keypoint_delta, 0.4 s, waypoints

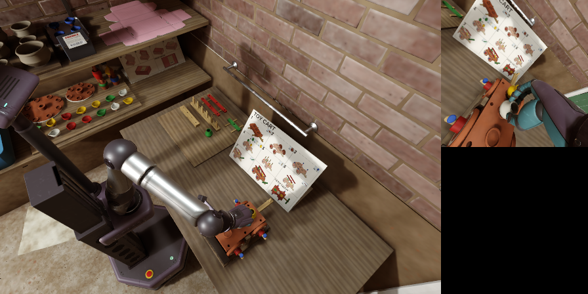R 67 887 292, 9 100 -2, 81 -6 59, 21, tips 15 29 124, 24 65 125, 7 66 125, -10 43 56, -22 41 51. Base. Camera 1865, 0 81 59, 100 1 0

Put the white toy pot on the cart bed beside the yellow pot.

R500500500496500497504499503t500498500i500502500m500502500r500499501l500500500 B500500500
